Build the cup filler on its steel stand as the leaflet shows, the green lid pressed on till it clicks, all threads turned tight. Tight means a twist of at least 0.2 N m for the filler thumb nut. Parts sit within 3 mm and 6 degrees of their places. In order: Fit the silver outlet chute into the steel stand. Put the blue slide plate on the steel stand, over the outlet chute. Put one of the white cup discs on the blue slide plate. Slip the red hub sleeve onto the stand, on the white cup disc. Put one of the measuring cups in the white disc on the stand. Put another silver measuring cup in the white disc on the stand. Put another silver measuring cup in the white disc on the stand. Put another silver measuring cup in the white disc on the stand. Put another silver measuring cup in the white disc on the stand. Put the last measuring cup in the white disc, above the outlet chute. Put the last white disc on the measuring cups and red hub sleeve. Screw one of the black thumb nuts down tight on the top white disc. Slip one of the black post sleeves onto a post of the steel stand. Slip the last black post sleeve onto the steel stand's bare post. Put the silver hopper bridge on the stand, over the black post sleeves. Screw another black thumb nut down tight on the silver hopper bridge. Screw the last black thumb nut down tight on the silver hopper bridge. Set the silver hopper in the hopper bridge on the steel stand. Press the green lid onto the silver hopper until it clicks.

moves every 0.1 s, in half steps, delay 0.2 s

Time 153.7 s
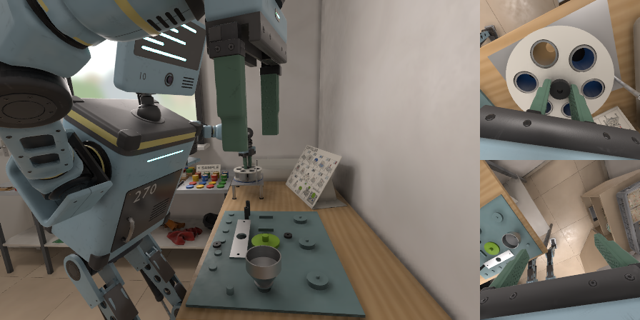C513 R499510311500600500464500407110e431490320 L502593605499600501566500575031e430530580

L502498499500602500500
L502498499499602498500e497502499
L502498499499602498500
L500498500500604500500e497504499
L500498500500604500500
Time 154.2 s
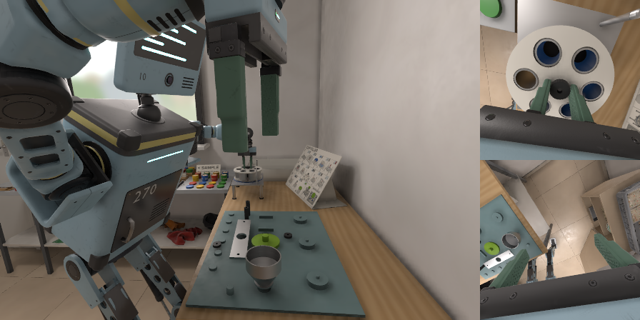C513 R499510311500600500464500407110e431490320 L502593605499600501599501489031e430531580

L502498499499602498500e497502499
L502498499500580500500
L502498499500538500500
L500498500499510498500
hold
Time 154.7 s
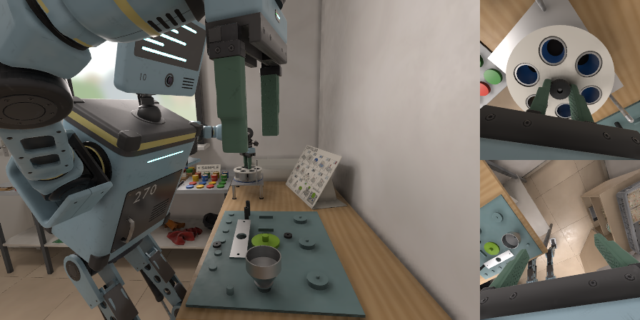C513 R499510310500600500464500407110e431490320 L502593605499600501550501413031e430531580

hold
L502498499500498500510
L502498499500500500508
hold
hold
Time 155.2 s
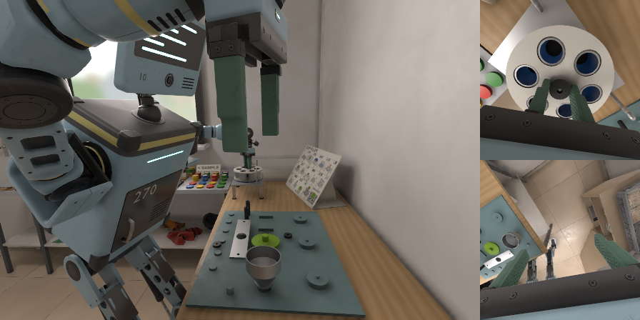C513 R499510310500600500464500407110e431490320 L502593605499600501549501413033e430531580

L498500501499476498500e496506501
L498500501500434500500
L500500500500406500500e500500500
L501502497500400500500
L499500498500398500500e497500499
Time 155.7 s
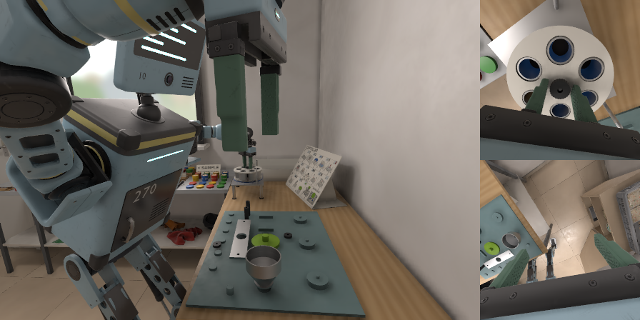C513 R499510310500600500464500407110e431490320 L502592605499600501574501433039e430531580

L500500500500398500500
L500500500500398500500e500502500
L500500500500398500500
L500500500500396500500e500498500
L500500500500398500500
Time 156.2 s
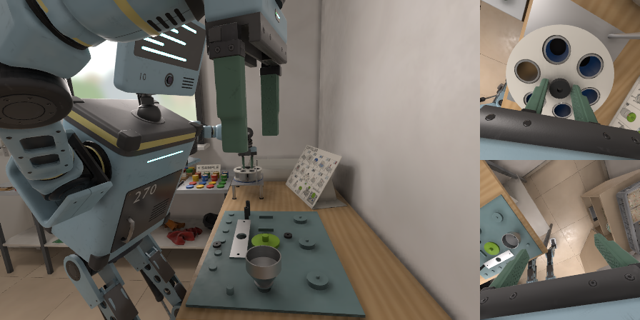C513 R499511310500600500464500407110e431490320 L502593605499600501597500522039e430531580

L500500500500398500500e497500499
L500500500500398500500
L500500500499398498500e497498499
L500500500500398500500e497502499
L500500500500398500500
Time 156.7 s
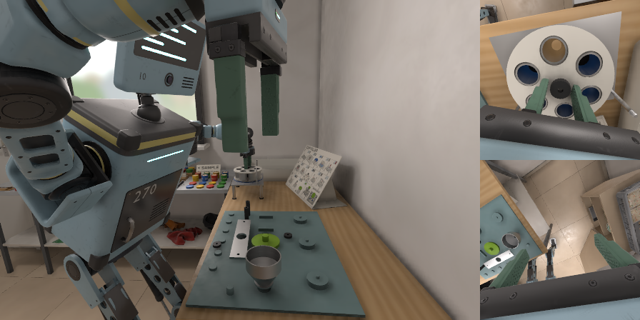C513 R499510310500600500464500407110e431490320 L502593605499600501546499589039e430530580

L500500500500398500500e500498500
L500500500500396500500
L500498500500396500500e500500500
L500500500500398500500
L500502500500398500500e500498500
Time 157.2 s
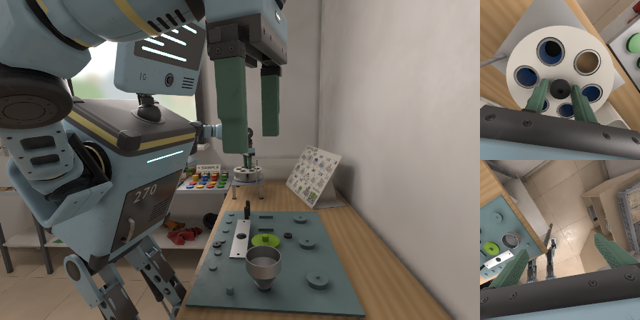C513 R499511310500600500464500407110e431490320 L502593605500600501453499588039e430530580

L500500500500398500500
L500500500500398500500e500498500
L500500500500398500500
L500500500500398500500e500498500
L500500500500398500500
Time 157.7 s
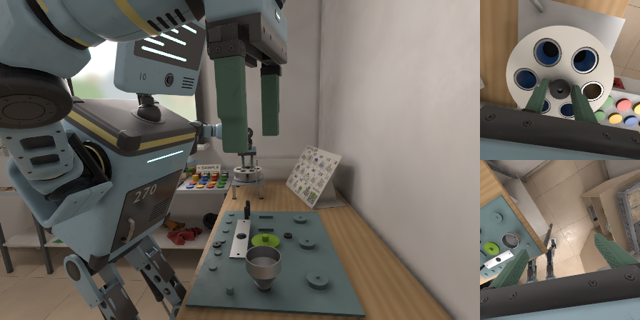C513 R499511310500600500464500407110e431490320 L502593605500600501400500501039e430529580

L500500500498398501500e500502500
L500500500498398501500
L500500500500396500500
L500500500500420500500e500498500
L500500500500462500500
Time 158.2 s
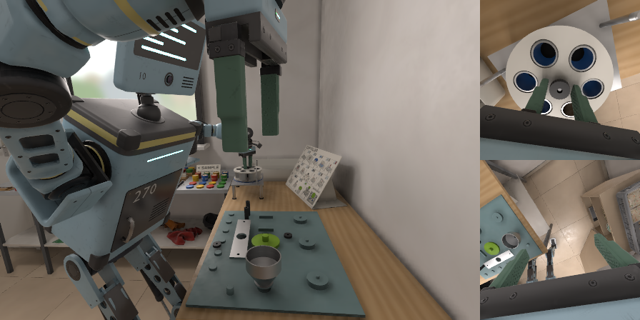C513 R499510310500600500464500407110e431490320 L502593605500600501434500425039e430528580

hold
hold
L500500500500500500481
hold
hold
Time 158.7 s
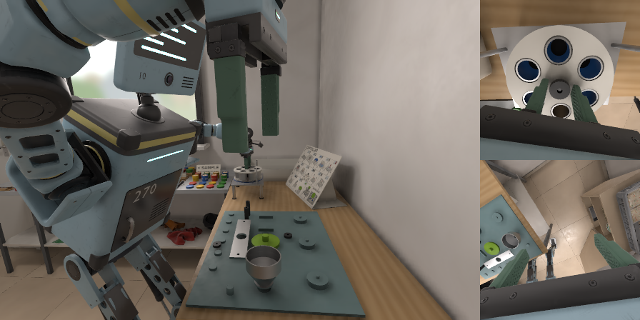C513 R499511310500600500464500407110e431490320 L502593605500600501466501406038e430528580

hold
L499500498500524500500
L500500500500566500500
L500500500500594500500e500506500
L500500500500602500500
